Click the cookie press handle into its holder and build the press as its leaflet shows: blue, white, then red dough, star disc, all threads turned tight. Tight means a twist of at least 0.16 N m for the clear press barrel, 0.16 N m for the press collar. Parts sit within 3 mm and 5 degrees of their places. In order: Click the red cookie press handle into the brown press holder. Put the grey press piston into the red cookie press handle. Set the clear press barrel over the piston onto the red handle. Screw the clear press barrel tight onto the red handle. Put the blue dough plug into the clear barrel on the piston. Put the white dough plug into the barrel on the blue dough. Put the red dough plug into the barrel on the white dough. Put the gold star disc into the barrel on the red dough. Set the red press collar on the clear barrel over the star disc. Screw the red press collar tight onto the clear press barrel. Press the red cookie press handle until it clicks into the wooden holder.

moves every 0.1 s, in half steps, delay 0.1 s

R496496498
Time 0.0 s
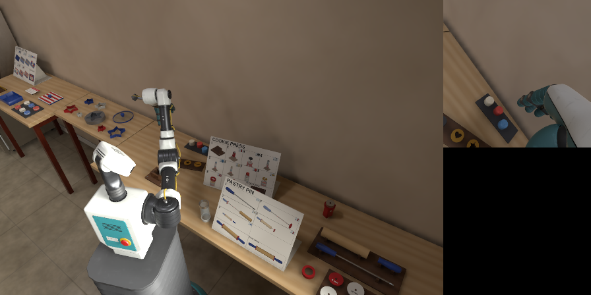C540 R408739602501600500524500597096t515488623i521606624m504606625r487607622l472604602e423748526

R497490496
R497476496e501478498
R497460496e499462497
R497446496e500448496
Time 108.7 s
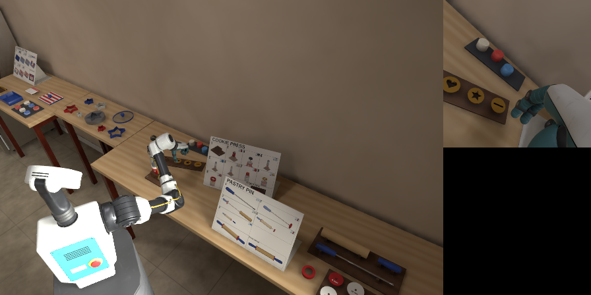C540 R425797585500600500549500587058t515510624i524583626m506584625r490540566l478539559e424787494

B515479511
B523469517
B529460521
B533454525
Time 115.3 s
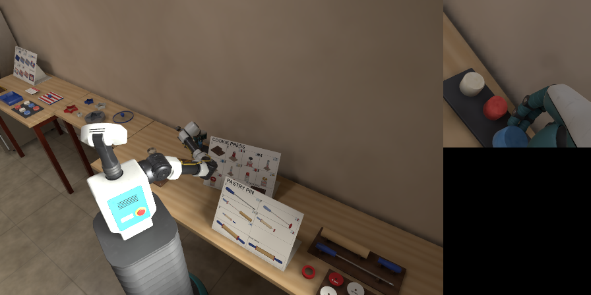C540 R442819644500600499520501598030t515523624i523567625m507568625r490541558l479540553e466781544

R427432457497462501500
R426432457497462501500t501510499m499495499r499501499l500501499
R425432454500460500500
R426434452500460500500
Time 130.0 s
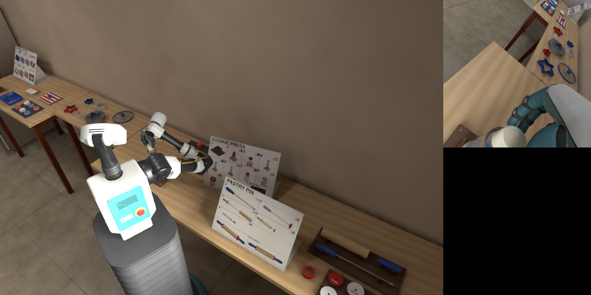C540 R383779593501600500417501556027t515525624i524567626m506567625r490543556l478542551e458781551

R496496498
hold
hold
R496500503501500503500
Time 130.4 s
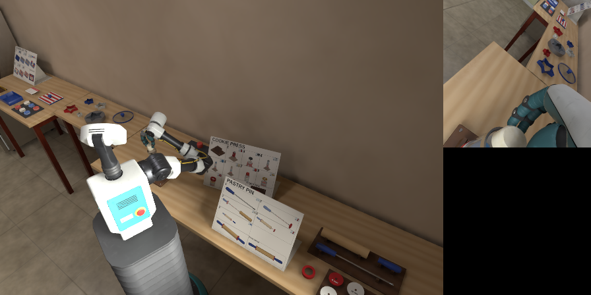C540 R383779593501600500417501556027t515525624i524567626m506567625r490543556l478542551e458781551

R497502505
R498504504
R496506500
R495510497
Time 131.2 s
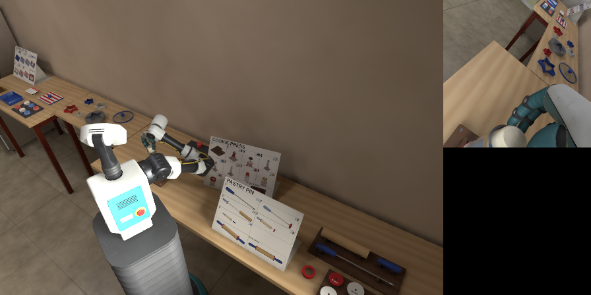C540 R383784594499600500417500556027t515525624i524567626m506567625r490543556l478542551e460782549

R496510500
R496506500
hold
hold
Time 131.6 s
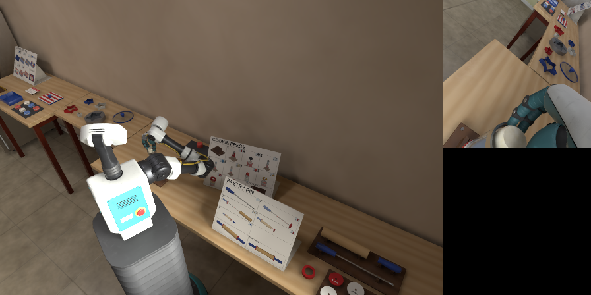C540 R383786594499600500417499556027t515525624i523567626m506567625r490543556l478542551e460783548

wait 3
R495500502
R494500503
Rt499510498
hold
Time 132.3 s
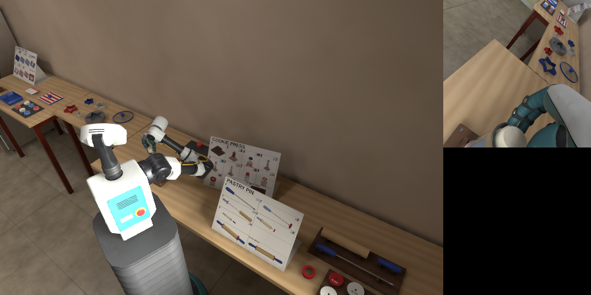C540 R382786595499600500417499556027t515525624i523566625m506567625r490543556l478542551e458784548

hold
Rt500507499i500497499m500496499
Rt500502500i500499500m500499500
Rt501499500i500502500m500501500
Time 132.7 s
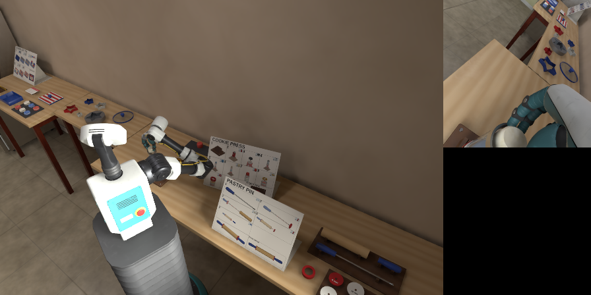C540 R382786595499600500417499556027t514524624i524566625m506566625r490543556l478542551e458784548

R496500498t500497500i500504500m500504500
Rt500495500i500507500m500507500
Rt500487500i500515500m500516500r500499502l500499501
Rt501485499i500511500m500517500r500498506l501498505
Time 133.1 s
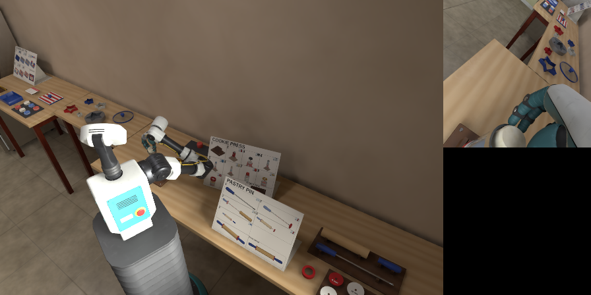C540 R382786595499600500417499556039t514519625i524574625m506574625r490543556l478542551e458784548

Rt501487499m500509500r500499504l501497505
Rt501491499m500501500r500499507l501498506
Rt501492500m500497500l500500503
R499492497t501490500i500502500m500499500r500499505l500500503
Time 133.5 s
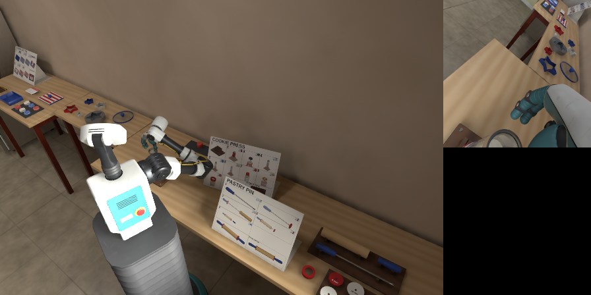C540 R382786595499600500417499556054t515512623i524581625m506582625r490541564l479539557e458784548

R499476497t501489500m500501500r500500502
R503462504501502498500t500493500i500502500
R517468527501510498500t499504501
R535490554500518500500t499507501
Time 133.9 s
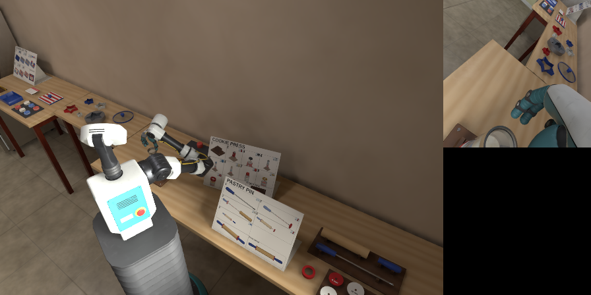C540 R384781597500600500419500558064t515504624i524583625m506583625r490540566l478539559e460780550

R551514574498526499500
R558530583497528501500t500504500l500500501
R561540586500530500500
R563544587500530500500
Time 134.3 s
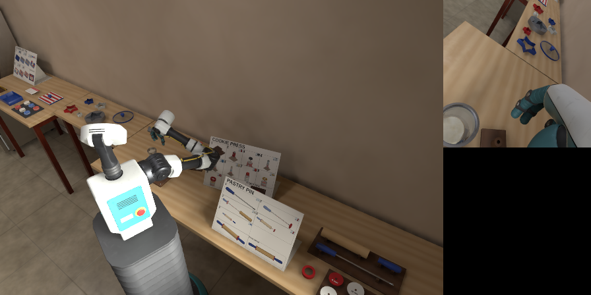C540 R396787613500600499431501573058t515510624i524583625m506583625r490541566l478539560e469770549

R563546583500530500500
R565548584500530500500l501500500
R566550582501530498500
R566550580501528498500
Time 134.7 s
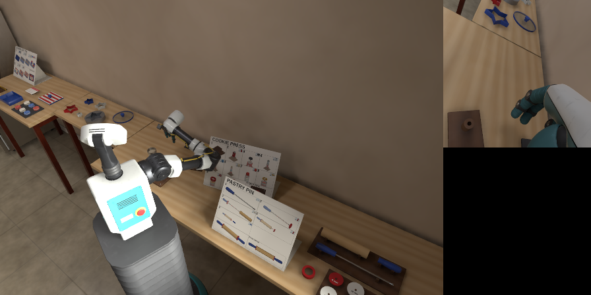C540 R410797631499600498448502585057t515511624i524583625m506583625r490541566l479539560e467774549

R568552576501528498500
R567550574503530499500
R568552572503530499500
R571554571503528499500
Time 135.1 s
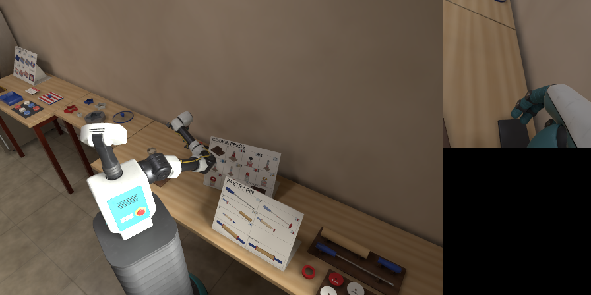C540 R425808647499600498467502594057t515511624i524583625m506583625r490541566l479539560e460779551

R571558567503528499500
R566558559503526499500
R555558549504522497500
R542552536504516497500
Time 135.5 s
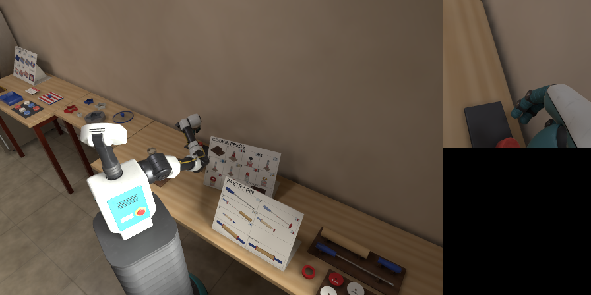C540 R439821660499600499484501599057t515511624i524583625m506583625r490541566l479539560e450780556

R526544520504510497500
R513536509503506499500
R504518502
R499504497
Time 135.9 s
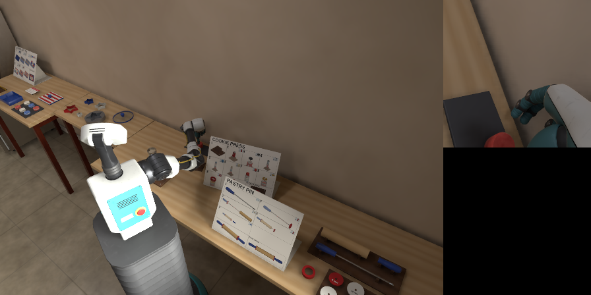C540 R443829663499600499489500599057t515511624i524583625m506583625r490541566l479539560e446781558

hold
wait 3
R499494497
R500494496
hold
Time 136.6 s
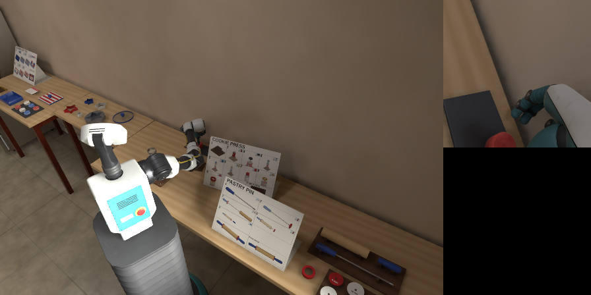C540 R443829663499600500489500599057t515511624i524583625m506583625r490541566l479539560e446781558

R500494496
hold
hold
R505514496501502498500
R507532495
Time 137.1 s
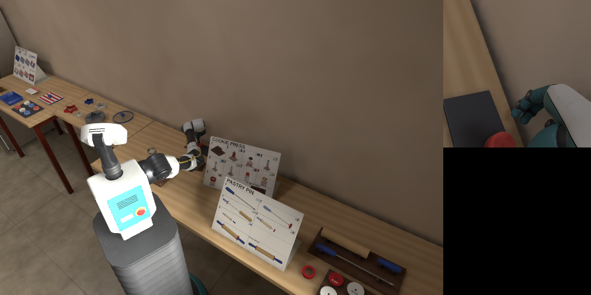C540 R443829663500600500489500599057t515511624i524583625m506583625r490541566l479539560e446781558

R505540496
R502534496
R497518496
hold
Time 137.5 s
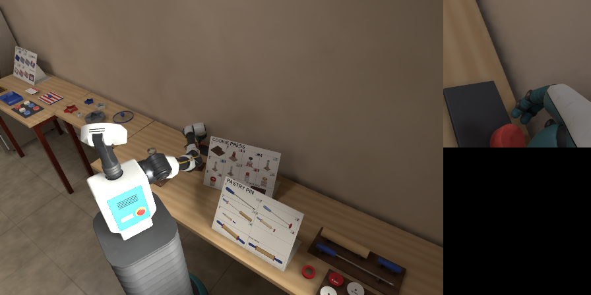C540 R444837663500600500490500599057t515511624i524583625m506583625r490541566l479539560e443782558

R499494497
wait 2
Rt500505500i500495500m500495500
hold
Ri500495500m500495500
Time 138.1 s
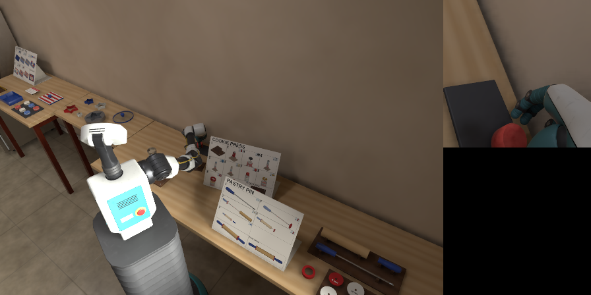C540 R444837663500600500490500599050t515514624i524579625m506580625r490541566l479539560e443782558

Rt500504500i500495500m500495500
Rt500504500i500495500m500495500
Rt500504500i500495500m500495500
Rt500504500i500495500m500495500
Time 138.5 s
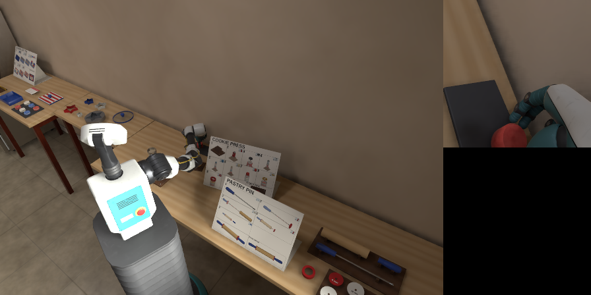C540 R444837663500600500490500599040t515518624i524574625m506574625r490541566l479539560e443782558

Rt500504500i500495500m500495500
Rt500504500i500495500m500495500
Rt500501500i500499500m500499500
Rt500506499i500498499m500498499l500500499
Rt501511498i499497499m500497498r500500497l500500497
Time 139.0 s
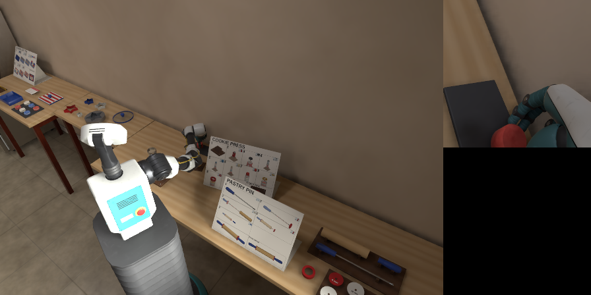C540 R444837663500600500490500599036t515520625i524570625m506570625r490541566l479539560e443782558

Rt501512498i499495499m500495498
Rr500500497
R498486495t500511498i500493499m500494499r500500497l501501498
R498470495l501501498
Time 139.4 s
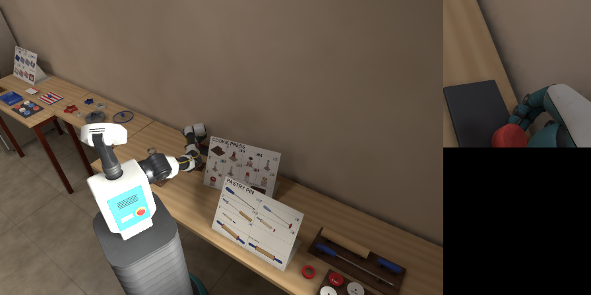C540 R444837663500600500490500599032t515522624i524570625m506570625r490540562l479539556e443782558

R493454492500496500500m500494499r500500497l501501498
R481442485498492499500t501511498r500500497l500500498
R467436473498484499500
R452426462498478499500i499495499r500501497l500500498
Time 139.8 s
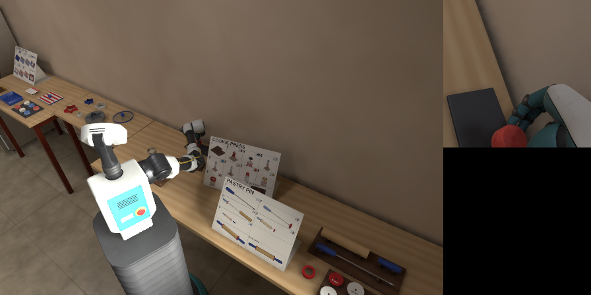C540 R441826661500600500484500599030t515523624i524568625m507568625r490540559l479540554e449782556

R443426450497472501500
R434424441497468501500
R432426435497466501500r499501499l500501499
R431426430497466501500
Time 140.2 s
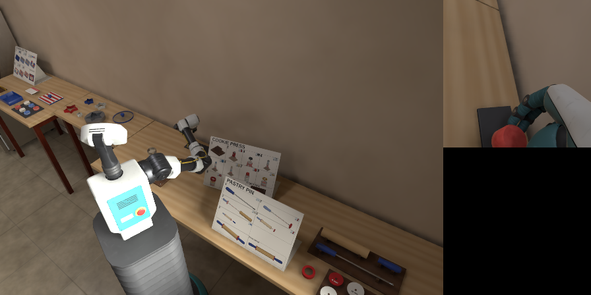C540 R428812650501600499464501593029t515524624i524568625m507568625r490541557l479540552e459779552

R432430428497468501500
R433432426497468501500r500501499l500501499
R432432424497466501500t501511498i499494499m499494498
R435434421499466502500
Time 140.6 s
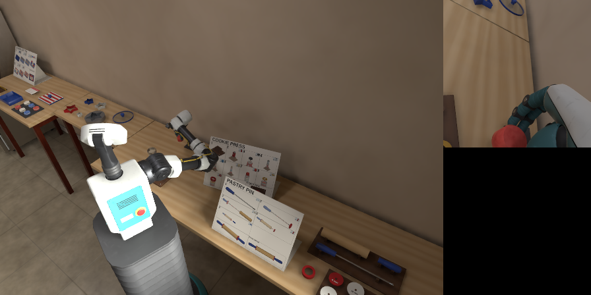C540 R415799635502600498444502583028t515524624i523568625m506568625r490542556l478542551e468772550

R434436418499466502500
R434438418499468502500
R434442418499468502500
R433444417499468502500
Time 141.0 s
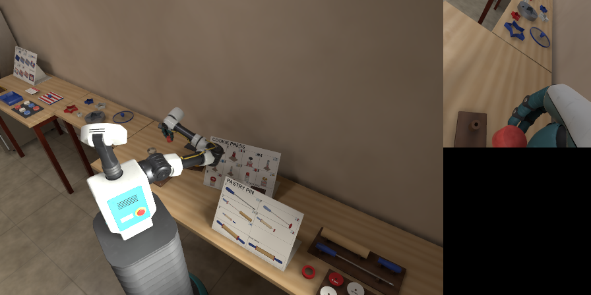C540 R402787619502600499427502568028t515524624i523567625m506567625r490543556l478542551e474762550

R433448417501468503500
R433452417501470503500
R437462422499472502500
R442474429499474502500
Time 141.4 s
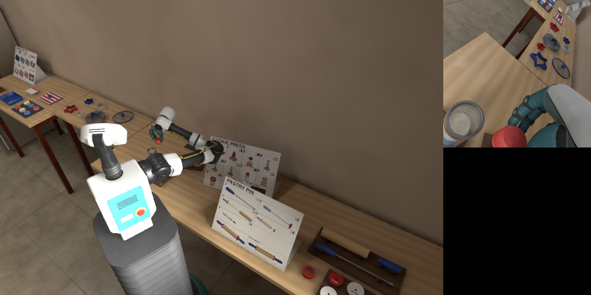C540 R389778602501600500414501551027t515524624i523567625m506567625r490543556l478542551e471764552

R454492446500480500500
R468508463500486500500
R481514481500492500500
hold
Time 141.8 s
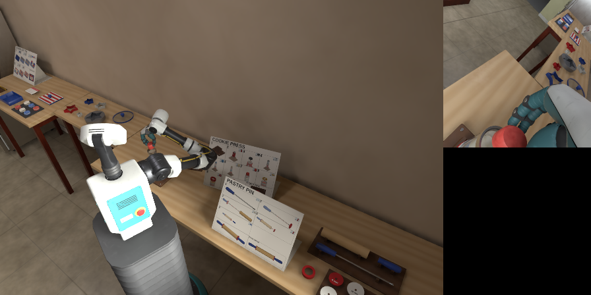C540 R383779594501600501409500541027t515524624i523567625m506567625r490543556l478542551e463774552

R496500498
hold
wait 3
R494498499
hold
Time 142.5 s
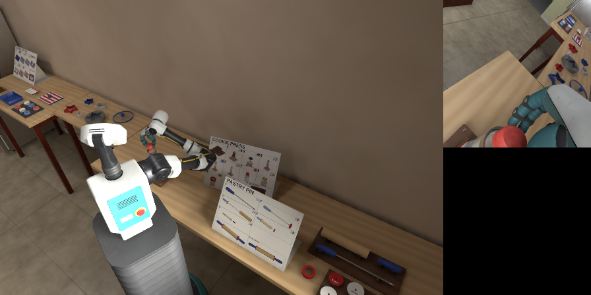C540 R383779594501600500409500541027t515524624i523567625m506567625r490543556l478542551e463775552

R494498499
R496498500t500510498i500494499
hold
hold
